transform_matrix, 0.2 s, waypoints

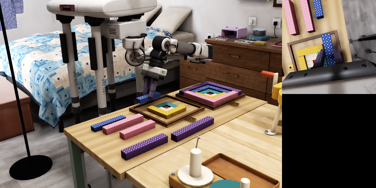R 516 -216 935, -5 -38 -92, -99 14 0, 28. Camera 1337 -1129 1391, -64 68 -35, 74 68 -4
matrix: -0.129 -0.990 -0.054 0.516 -0.913 0.140 -0.383 -0.216 0.387 0.000 -0.922 0.935; gripper: 0.028

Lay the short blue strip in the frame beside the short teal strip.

matrix: -0.113 -0.992 -0.048 0.526 -0.917 0.122 -0.379 -0.192 0.382 0.001 -0.924 0.926; gripper: 0.000
